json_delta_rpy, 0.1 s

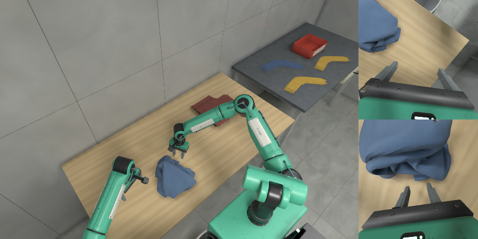R 611 -69 68, -6 12 -99, 88 47 0, 45. L 525 283 242, 0 0 -100, -34 94 0, 110. Base. Camera 7 396 1287, 51 -41 -76, -63 -78 -1

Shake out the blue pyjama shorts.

{"right": {"position": {"x": -1.1, "y": 1.5, "z": -4.7}, "rotation": {"roll": 0.1, "pitch": -0.2, "yaw": -0.2}}}
